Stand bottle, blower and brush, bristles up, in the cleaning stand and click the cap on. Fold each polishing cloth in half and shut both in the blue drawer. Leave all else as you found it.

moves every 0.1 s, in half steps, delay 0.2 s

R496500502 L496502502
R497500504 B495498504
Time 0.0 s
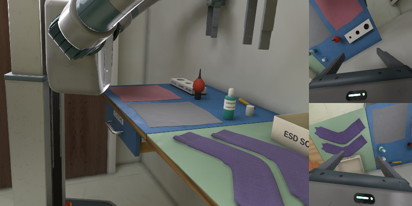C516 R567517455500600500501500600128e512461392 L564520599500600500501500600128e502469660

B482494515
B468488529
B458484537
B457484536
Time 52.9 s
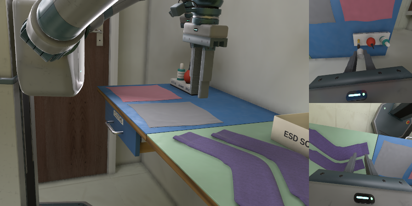C516 R531548443500600500461500592032e491475372 L549542587524596512453501588025e481474651

L455512607502510499500
L465524585503508501500
L477538555
L488546530
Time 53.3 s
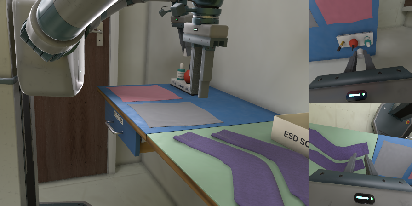C516 R531548443500600500461500592032e491475372 L540542608525596509459502591025e462482666

L493538514500500500500
hold
hold
hold
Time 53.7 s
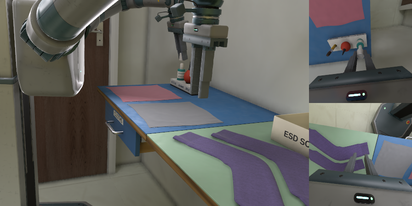C516 R531548443500600500461500592032e491475372 L538549615524596510461500592025e457488670

hold
L501516502
L503530501
L501544502e533494485
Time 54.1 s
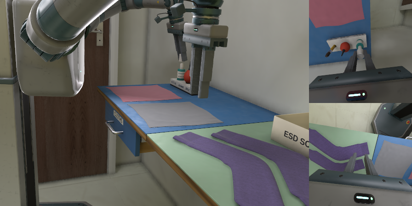C516 R531548443500600500461500592032e491475372 L537549615524596510461500592025e457488670

L500546500e531494486
L498544501e529494486
L498536501
L497532504
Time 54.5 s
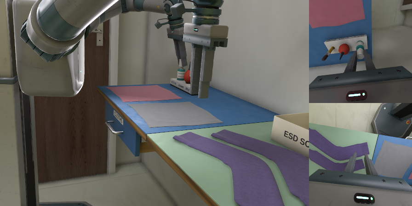C516 R531548443500600500461500592032e491475372 L538556615524596510461500592025e458490670

L497532504
L499534503
hold
hold
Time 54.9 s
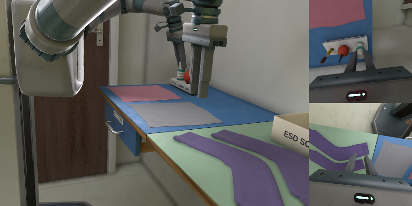C516 R531548442500600500460500592032e491475372 L538558615525596511461500592025e458491670

hold
L499520503
L499508503
L499498503
L498488501
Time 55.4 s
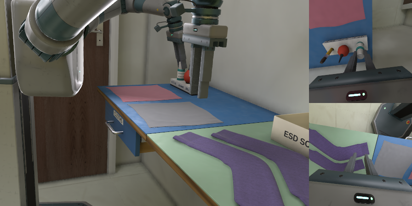C516 R531548443500600500461500592032e492475372 L538558615525596511461500592025e458491670

L498486501
hold
hold
hold
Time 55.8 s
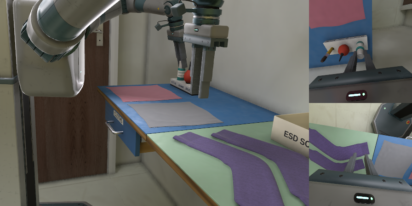C516 R532548443500600500461500592032e491475372 L538557615524596510461500592025e458491670

hold
L499508503
L499514503
L499516503
hold
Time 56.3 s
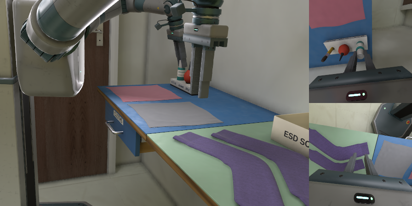C516 R531548443500600500461500592032e491475372 L538557615524596510461500592025e458491670

hold
hold
L498502501500500500518
hold
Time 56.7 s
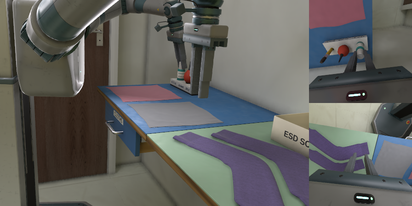C516 R531548443500600500461500592032e491475372 L538558615524596510461500592025e458491670

hold
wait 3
L495476503
L492448497e519456480
L492414479e528436469
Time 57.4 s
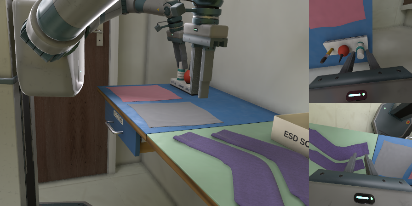C516 R531548443500600500461500592032e491475372 L538558615524596510461500592043e458491670

L496398453e543418455
L500408425498494501500
L502432402496486500500
L505462385491466500500
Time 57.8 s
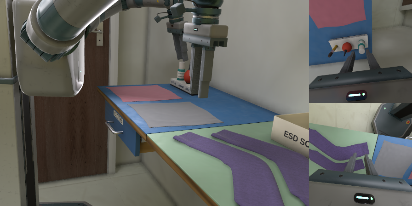C516 R531548443500600500461500592032e491475372 L537546612525596510461501592043e459485668

L507484375486448502483e607420399
L507496369483438501500
L507500364483436501500
L506500362483438501500e603436372
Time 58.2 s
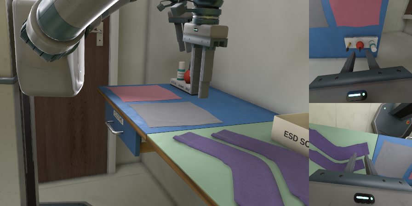C516 R531548443500600500461500592032e491475372 L538537593523597510446504584027e470474658

L508502362483440501500e598440365
L508502362482440500500e589446361
L508502362484440499500e583452357
L507502364484440499500e577458353
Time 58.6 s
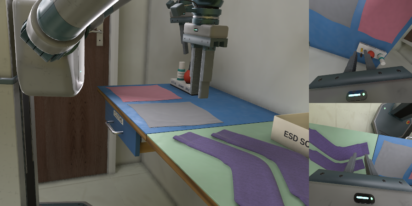C516 R531548443500600500461500592032e491475372 L540537569518598509419510558026e485464642

L507502364483440501500e570462352
L508504366482436500500
L508508372482434500500
L505520394485448501500
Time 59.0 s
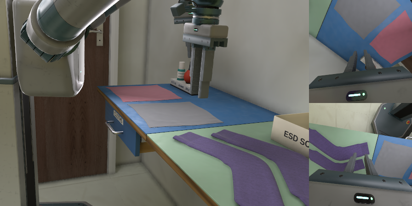C516 R531548443500600500461500592032e491475372 L542537545516599506404514524026e496458622

L504534419489466501500
L502550448493484499500
L501556475e533516434
L498542492
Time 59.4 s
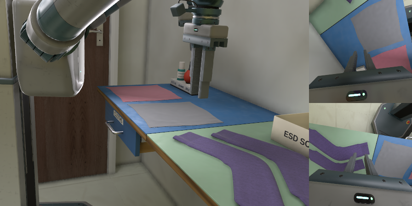C516 R531548442500600500461500592032e491475372 L543539525514599503401514492026e503456606

hold
hold
L499502503500500500500
L499502503
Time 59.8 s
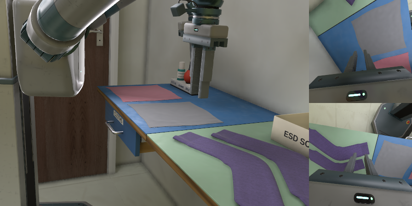C516 R531548443500600500461500592032e491475372 L544547521514599502402514489026e506458602

hold
B498499501
B490497505
B480494510
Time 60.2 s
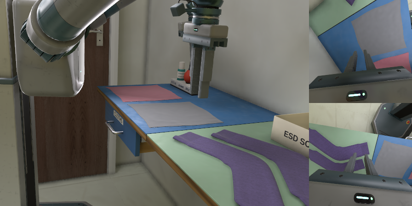C516 R531548443500600500461500592032e491475372 L544547521514599502402514489026e506458602

B469491516
B459487520
B451484524
B444482528
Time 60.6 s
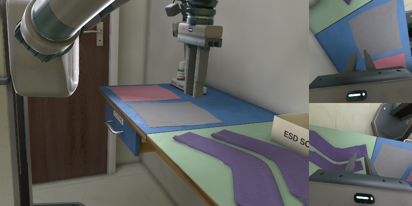C516 R527549443500600500458500591032e488475371 L537547522514599502402514486026e496457602

B440481531
B437480532
B435479532
B435479533
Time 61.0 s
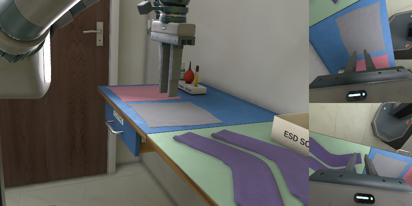C516 R509548442500600500451500587032e477475368 L513547521514599503403514478026e467458598

B437479532
B442481530
B447483526
B454487523
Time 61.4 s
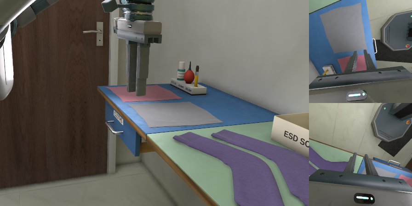C516 R492548440500600500444500583032e465475362 L489547519514599504406514470026e433458590

B463489518
B474491514
B484494509
hold
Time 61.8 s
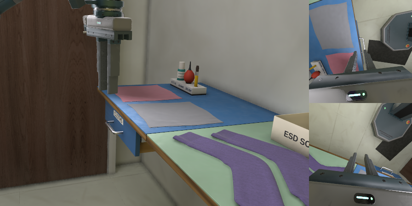C516 R474548436501600500437500578032e456476357 L465546515514599506408515463026e410459581

hold
hold
hold
hold
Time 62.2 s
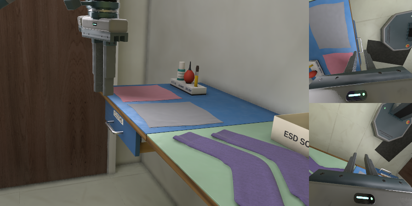C516 R472548435500600500436500577032e455476356 L462547514513599506409515461026e405459579

hold
hold
hold
hold
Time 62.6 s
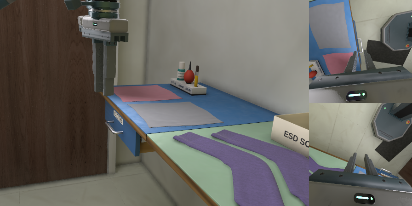C516 R472548435500600500436500577032e454476356 L462546514513599506409515461026e405458579

hold
hold
L501524502501500497500
L501550502503500492500
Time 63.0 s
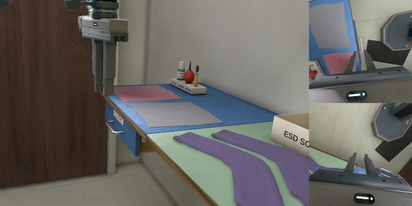C516 R472548435500600500436500577032e454476356 L462547514513599506409514461026e405459579

L501586502506500489500
L501608502506500484500
L500624500507502481500
L500628500507502481500e547534454
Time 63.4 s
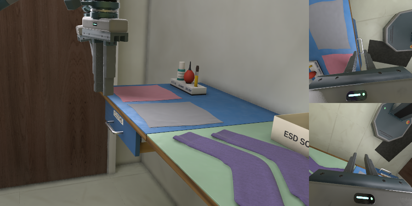C516 R472548435500600500436500577032e454476356 L462556514518598508410520461026e406460579

L500626500507502481500
L504622503507500481500
L511614506505500487500
L519606509e547566469
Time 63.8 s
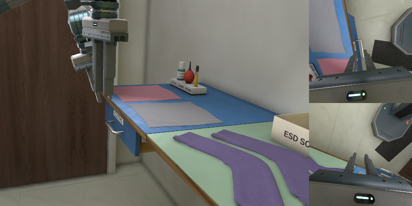C516 R472548435500600500436500577032e454476356 L462577514529595512412531463026e413467574

L528600513e541568474
L529594515e536566478
L528584513e531562481
L524568513e524550484
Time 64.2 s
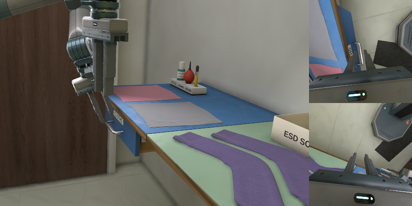C516 R472548435500600500436500577032e454476356 L466595515533593514414536464026e421479571

L515544508
hold
hold
L501504502499500498473
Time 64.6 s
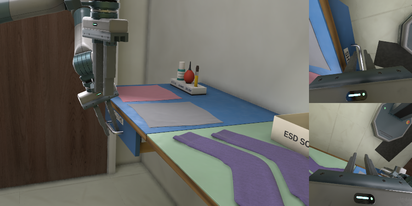C516 R472548435500600500436500577032e454476356 L469605517533594514414535464026e424488570

hold
hold
hold
hold
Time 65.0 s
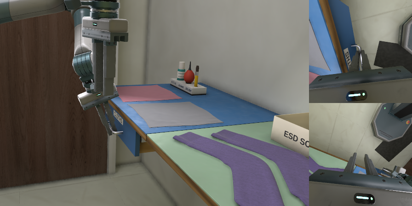C516 R472548435500600500436500577032e454476356 L469606516533593514414536464009e424489570

hold
L477504493499502503500
L452504483498502505500
L419504469496502511500e507490477
L392504458495502513500e509490472
L384504455496502515500e511490468
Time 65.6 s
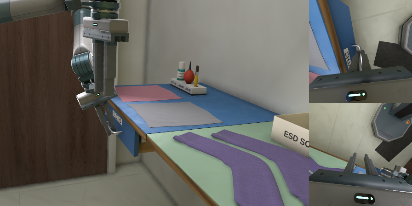C516 R473548435500600500436500577032e454476356 L467606516533593514414536463010e424489571

L384504455496502515500e514498465
L385504457494502516500e514500460
L384504455494502516500
L384504455496502515500
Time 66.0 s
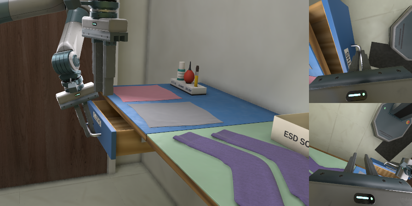C516 R472548435500600500436500577032e454476356 L449606508527596511412529462010e425488568

L384504455496502515500e523514450
L385504457496502515500e524516442
L387504458494502516500e522516439
L402504465496502515500
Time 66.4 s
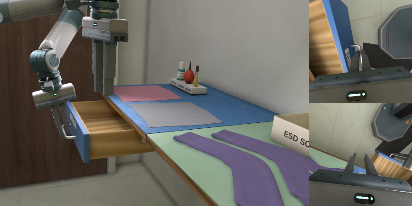C516 R472548435500600500436500577032e454476356 L429606499520598508410522461010e427490564

L421504473
L451504485499502507500
L476504496500502504515
L493502503
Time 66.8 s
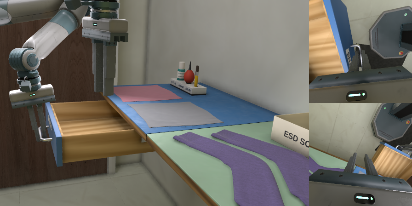C516 R472548435500600500436500577032e454476356 L412606492513599505409514461010e430493557

L500500504
hold
hold
hold
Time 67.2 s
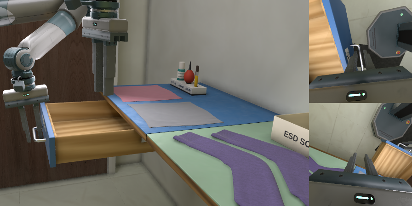C516 R472548435500600500436500577032e454476356 L408606491512599505409513461025e431494556

hold
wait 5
L504502503
hold
hold
